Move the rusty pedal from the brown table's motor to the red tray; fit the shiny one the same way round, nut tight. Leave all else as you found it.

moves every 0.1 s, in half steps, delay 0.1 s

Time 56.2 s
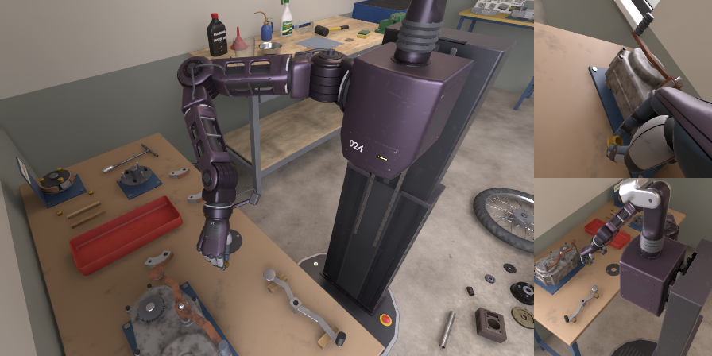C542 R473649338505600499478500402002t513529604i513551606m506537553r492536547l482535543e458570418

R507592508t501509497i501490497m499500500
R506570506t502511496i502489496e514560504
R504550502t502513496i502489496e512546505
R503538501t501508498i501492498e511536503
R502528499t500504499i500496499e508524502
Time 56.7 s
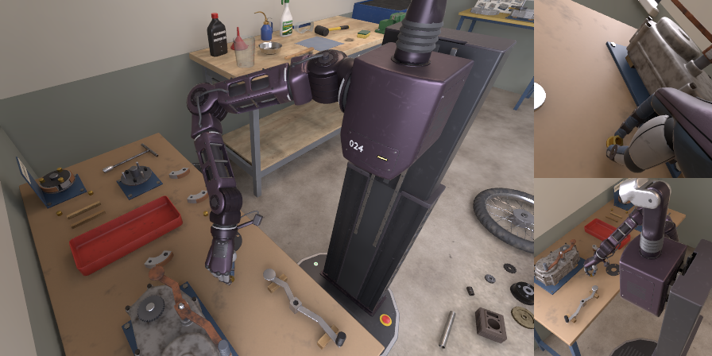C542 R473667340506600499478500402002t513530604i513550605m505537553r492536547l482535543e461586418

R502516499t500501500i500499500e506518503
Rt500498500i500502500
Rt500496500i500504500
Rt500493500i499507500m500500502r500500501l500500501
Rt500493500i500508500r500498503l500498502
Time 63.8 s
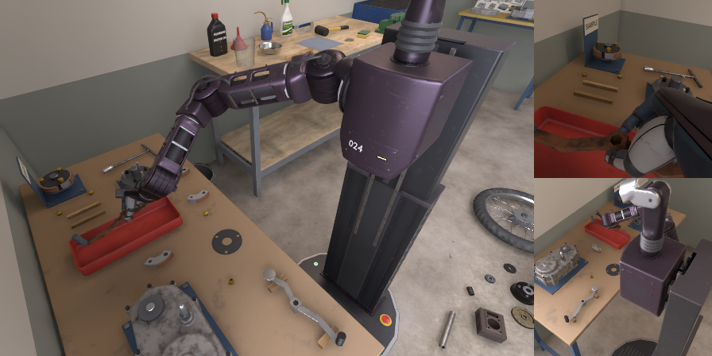C542 R398650381455585472448500585008t513525604i513553605m505538552r491535548l482535543e462585425

R500498504
hold
hold
R503510498499498503500
R504526495497498506500
R506544494495498512500
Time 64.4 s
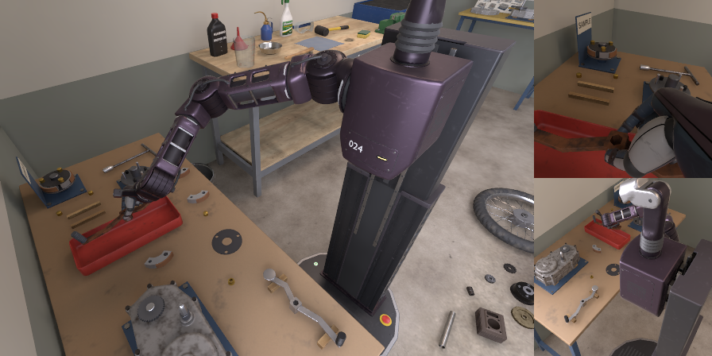C542 R397651382454584473450500586008t513525604i513553605m505538552r491535548l482535543e462585424

R506552494493498516500
R505550497494498513500
R505538497495498507500
R503528498
R503522498499500503500t504522491i504479491r500501499
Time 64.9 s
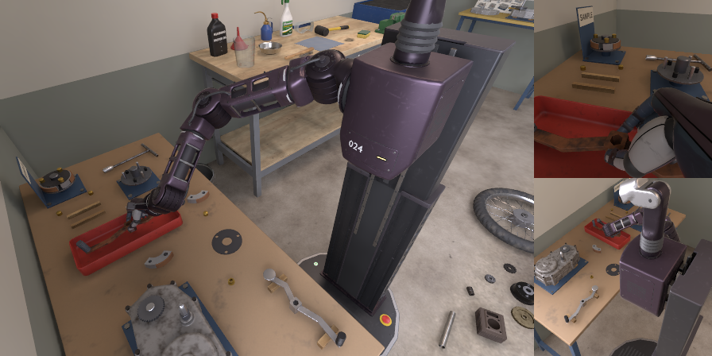C542 R397662381447579469448499586008t513525604i513553605m505538552r491535548l482535543e463592421

R503514501t501508498i501493498r500501500
Rt500499500i500501500r500499500
Rt500497500i500503500r500499500
Rt500495500i500505500
Rt500491500i500509500m500499504r500500503l500499501
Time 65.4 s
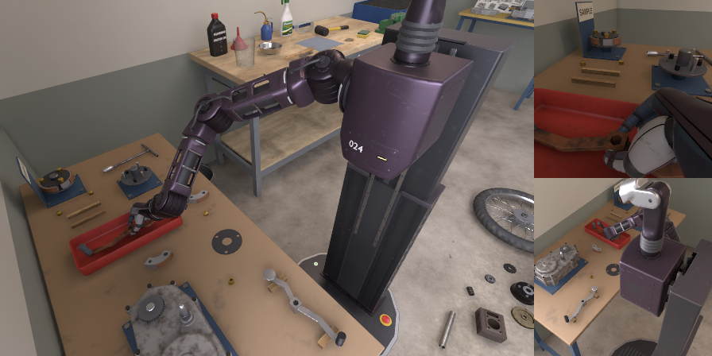C542 R397666380446578468448499586011t513522604i513555605m505538552r491534548l482535543e464594419

R502500499t500493500i500507500m500498506l500498505
Rt500496500i500504500m500499506r500499506l500499503
Rt500499500m500500505
R503488501t500501500m500500504r500500504l500500502
R503470501m500500503r500500502
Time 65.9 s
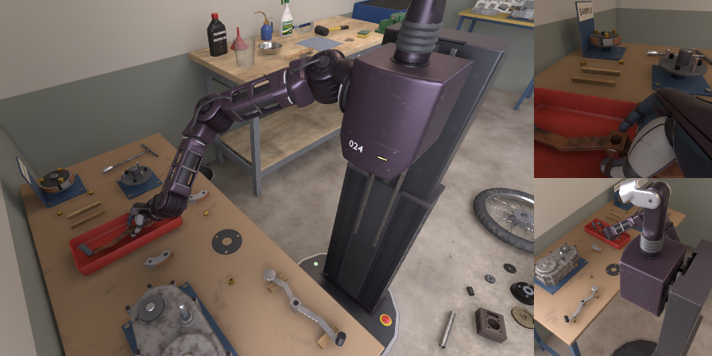C542 R397666380446578468448499586022t513515604i513563605m505536559r492533553l482533546e464594419

R506448499502494499500m500500502
R515436494506484494500r500500501l500500501
R522436490508472490500l501500501
R527446487511466487500
R529456486513462486500l501500501
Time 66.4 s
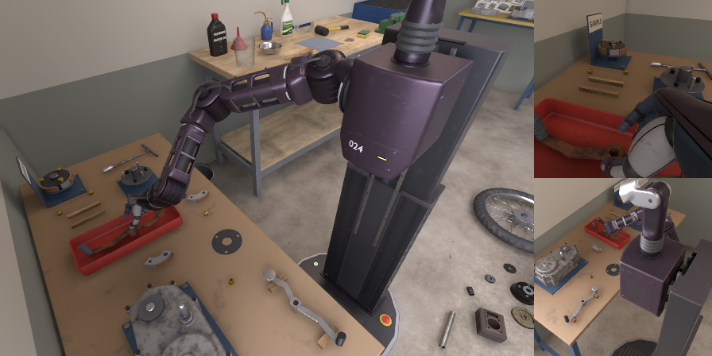C542 R399655379452581466441498580021t513516604i513563605m505536562r492534555l482533549e463587426

R532460484514462487500
R536462482512460488500
R539466480508460490500
R543470479507458491500
R550474478503458494500
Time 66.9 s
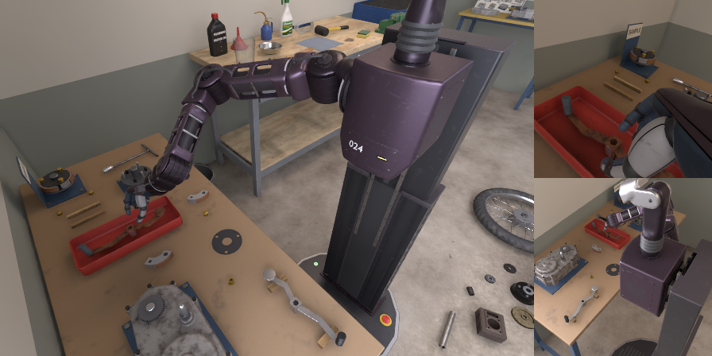C542 R408646375472588462418499557021t513516604i513563605m505536562r492534555l482533549e464580435

R555478475501458495500
R560484472498458497500
R562486471497456499500
R562488471496458500500
R563488470493456500500
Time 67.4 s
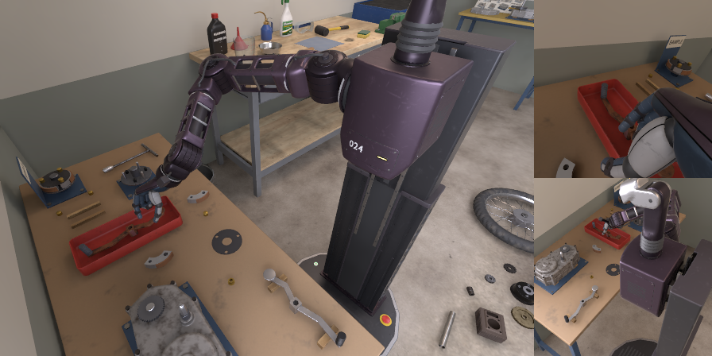C542 R421641369489589456403501526021t513516604i513563605m505536562r492534555l482533550e467576442

R565490469493458500500
R563490470495458499500
R564490467496458500500
R566490466495458499500e504492507
R570494466493458500500e503494505
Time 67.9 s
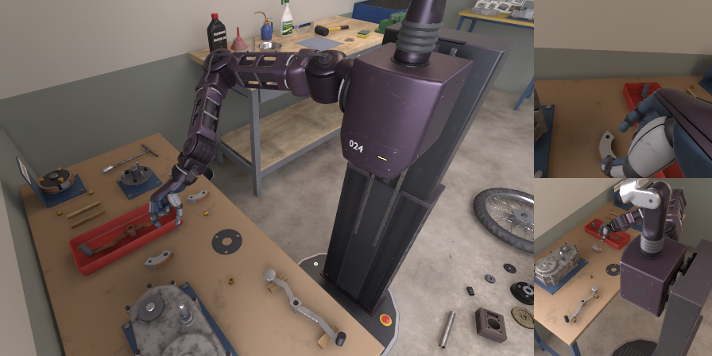C542 R436639362506587452400501491021t513516604i513563605m505536562r492534555l482533550e469574447

R577498462492458498500e498496497
R587506458492458498500
R589510455492464498500
R586516457491472496500e497532488
R581520460491478496500e506556490
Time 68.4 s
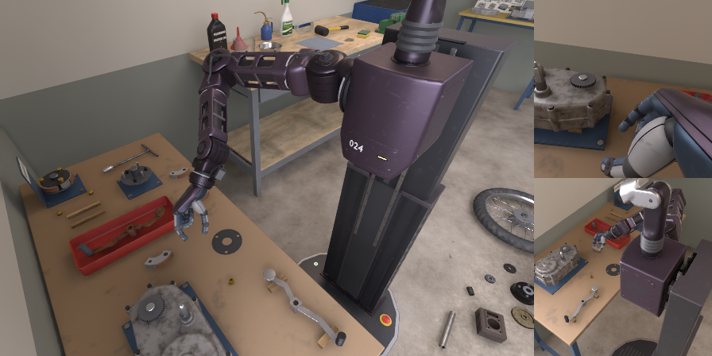C542 R456639353523584451409501458021t513516604i513563605m505536562r492534555l482533550e468575445

R578526463493484495500e519580496
R574528464494488497500e529596497
R569528467493492495500e540602497
R577534465493492495500e557618494
R590540459491492493500e582638489
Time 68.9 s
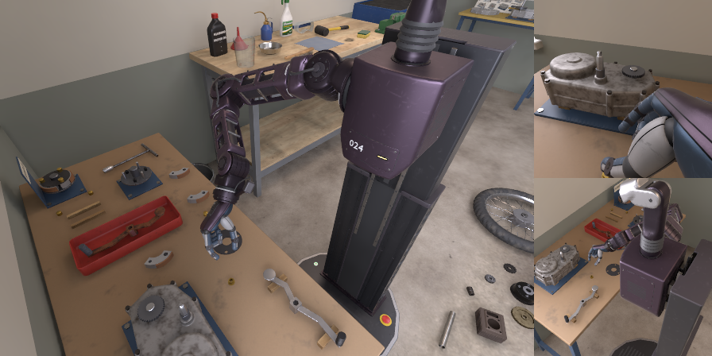C542 R474645344532580450416500446021t513516604i513563605m505536562r492534555l482533550e473593443

R602544452490492494500e610650482
R603546451489492493500e633644473
R600544453490492494500e641622468
R595544456491490493500e639596465
R577534462493492495500e615566467
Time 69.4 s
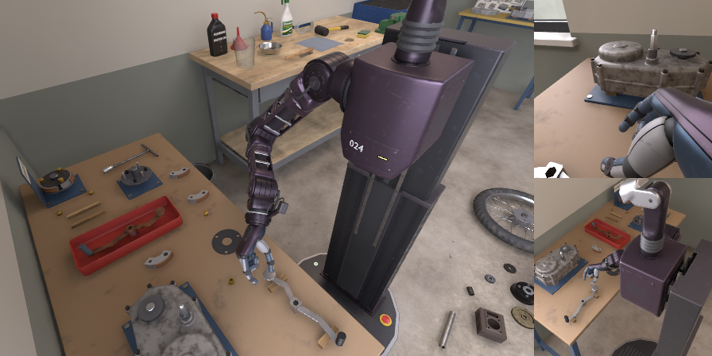C542 R497654333540574446420501440021t513516604i513563605m505536562r492534555l482533550e498626438

R557526471494494497500e584540474
R536514482e549522485
Re522508494
R505502497
hold
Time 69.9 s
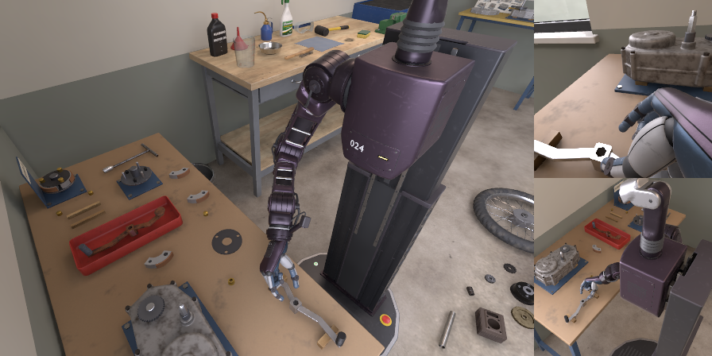C542 R509660327544571445422500437021t513516604i513563605m505536562r492534555l482533550e517636433

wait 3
R499500498
hold
hold
R501502497
hold
hold
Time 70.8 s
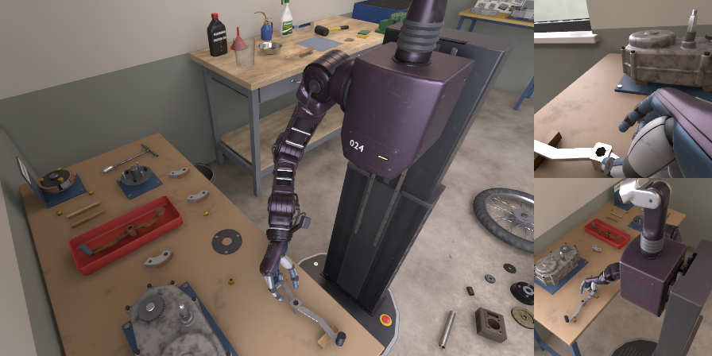C542 R509660327544571445422500437021t513516604i513563605m505536562r492534555l482533550e517636433

R508508493
R513518486500498500500e522510487
R517526481e536516482
R517530481t500505500i500495500e539516480
R516528484e534512483
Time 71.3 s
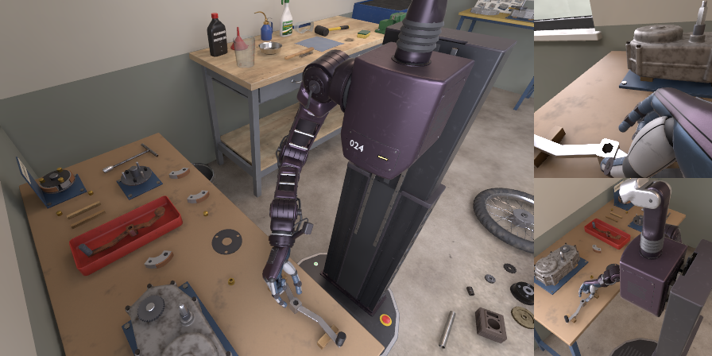C542 R511664325545571445423500436021t513516604i513563605m505536562r492534555l482533550e520637430

R514524487i500495500e526508485
R507514491t500504500i500495500e514504492
R502506496t500504500i500495500
Rt500504500i500495500
Rt499499500i500495500
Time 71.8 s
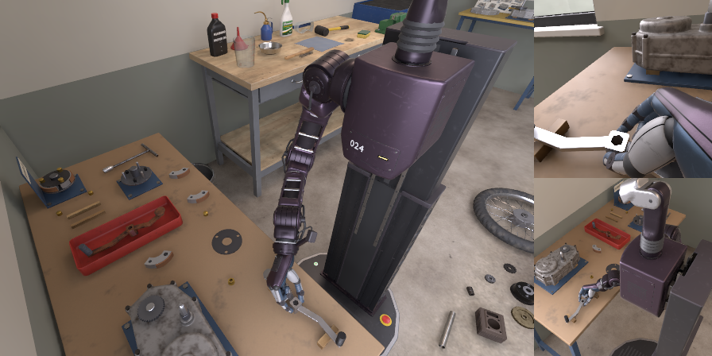C542 R513667323545571445423500436011t513522605i513555605m505536562r492534555l482533550e525639428

Rt500501500i500498500
Rt501512497i502489497m500500499r500500499
Rt502524492i504479491m500500497r500500497l500500498
R502490499t503532486i505472485
R501472497t502523492i503479491m500500497
R495452496t502519494i500484494m500500497r500500498l501500498
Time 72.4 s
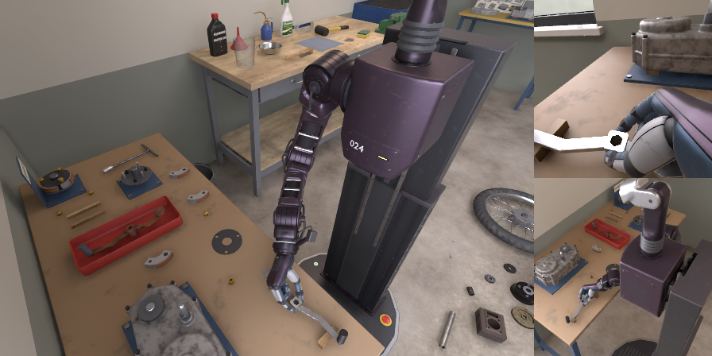C542 R513667323545571446423500436008t511524604i515552605m505536559r492534553l482533548e525639428

R487436494t506522492i502482492r500500498
R475420494499500498500t507525490i504479491m500500497r500500498l500500498
R463402489t508528488i505476488r500500498l500500498e457498474
R455394487496500498500t508530487i506473487m500500497r500500498
R449392484r500500498l500501498
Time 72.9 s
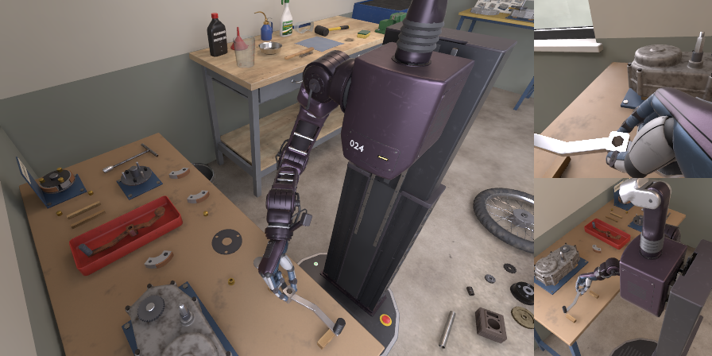C542 R508649321545570445423500437008t511524604i513552605m506537555r492533550l482533545e520639425

R436396482r500501498
R423408480499500498500m500501499
R407424476498500497500e395458464
R396446473e402452474
R388466471
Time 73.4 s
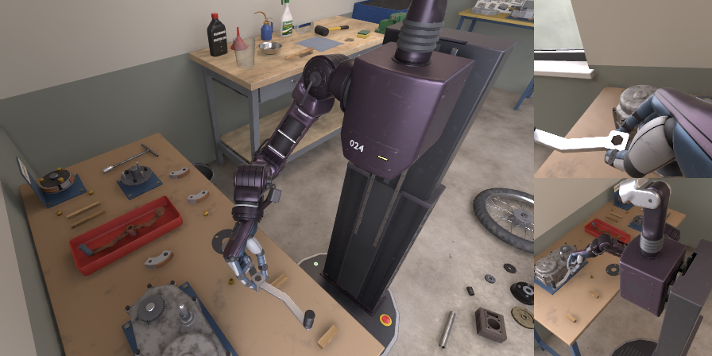C542 R490627317546569444423500436008t513524604i513552605m506537553r492534548l482534544e500634414

R383484471r500501499l500501499
R386494472
R392498473
R409500479e468474470
R433500484m500500499r499501499
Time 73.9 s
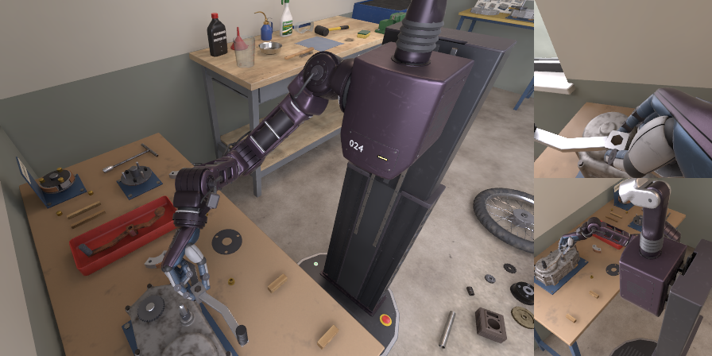C542 R463624310547568444423501436008t513524604i513552605m506537553r492535547l482535543e484623408

R462500490
hold
hold
R503498501
hold
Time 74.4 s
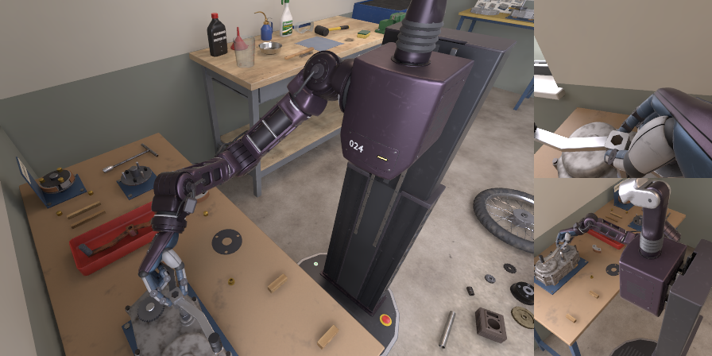C542 R455625308547568444423500436008t513524604i513552605m506537552r491536547l482535543e481621404

R503500501
R504510500499500503500
R505520501500500504500
R505526501
R504528500
R504530500
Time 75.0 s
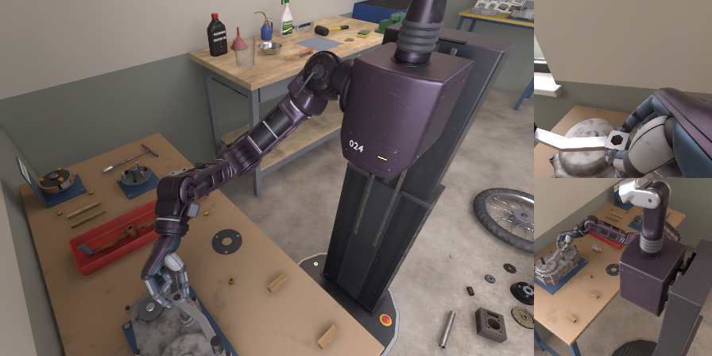C542 R455628308545569444423499437008t513524604i513552605m506537552r491536547l482535543e482622405

R503530501
R503528501
R503524501
R503516501
hold
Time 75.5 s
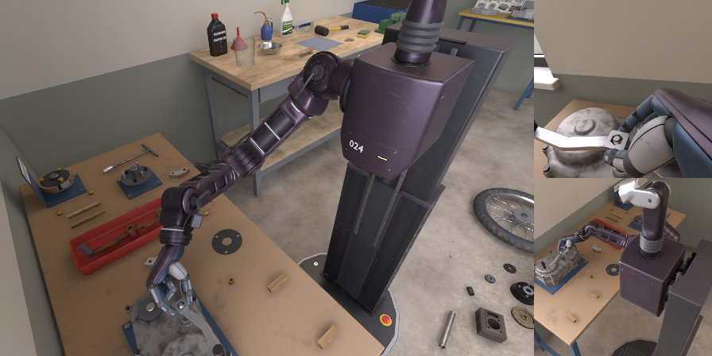C542 R456636308545569444423499436008t514524604i513552605m506537552r491536547l482535543e484623406

hold
Rt503523491i504479491
R502498499t501508498i501492498
R502496499t500499500i500501500
R501492502t500497500i500503500
R497480506t500495500i500505500
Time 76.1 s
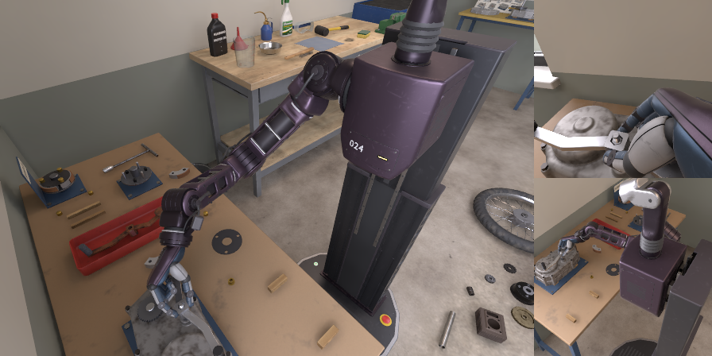C542 R456636308545569444423499437011t513522605i513554605m506537552r491536547l482535543e484624406

R495466515501498502500t500499500i500501500m500499502r500500501l500500501
R504460530507494508500m500499503e485486522
R518464547512488516500i500499500m500500505r500498505l500498504e484484537
R534472561518482522500t499501500m500500505r500499503l500499503e486482552
R542480568520478526500t499501500r500499506l501498505
